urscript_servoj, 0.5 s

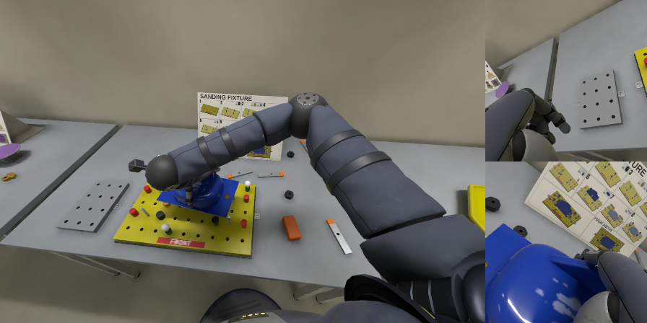R joints 95 3 -103 102 64 -100 128, 473 43 148, 0 -1 -100, 88 -48 0, 96, tips 15 -19 119, 21 114 119, 4 114 120, -12 112 119, -29 114 95. L joints 86 111 -65 125 91 -73 21, 361 470 303, 0 0 -100, -100 -9 0, 20, tips 15 -23 124, 15 -71 125, 6 -43 74, -10 -40 66, -21 -39 60. Torso joints 737. Base. Head -14 46. Camera 129 -19 600, 67 -16 -72, -24 -97 0
servoj([1.6634, 0.0487, -1.7926, 1.7857, 1.1117, -1.7454, 2.2304]) # right
rq_move(0) # right
set_thumb([0.015, -0.019, 0.119]) # right
set_index([0.021, 0.114, 0.119]) # right
set_middle([0.004, 0.114, 0.120]) # right
set_ring([-0.012, 0.112, 0.119]) # right
set_little([-0.029, 0.114, 0.095]) # right
servoj([1.5071, 1.9434, -1.1262, 2.1833, 1.5904, -1.2685, 0.3721]) # left
rq_move(203) # left
set_thumb([0.015, -0.023, 0.124]) # left
set_index([0.015, -0.071, 0.125]) # left
set_middle([0.006, -0.043, 0.074]) # left
set_ring([-0.010, -0.040, 0.066]) # left
set_little([-0.021, -0.039, 0.060]) # left
set_torso([0.737])
set_base([0.000, 0.000, 0.0000])
set_head([-0.2394, 0.8041])

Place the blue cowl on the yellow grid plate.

servoj([1.5250, -0.0276, -1.7881, 1.6957, 0.9415, -1.6908, 2.1031]) # right
set_thumb([0.013, 0.005, 0.124]) # right
set_index([0.021, 0.103, 0.122]) # right
set_middle([0.004, 0.108, 0.121]) # right
set_ring([-0.011, 0.106, 0.121]) # right
servoj([1.5121, 1.9484, -1.1355, 2.1862, 1.5892, -1.2637, 0.3700]) # left
set_middle([0.006, -0.044, 0.074]) # left
set_torso([0.739])
set_head([-0.2371, 0.8052])
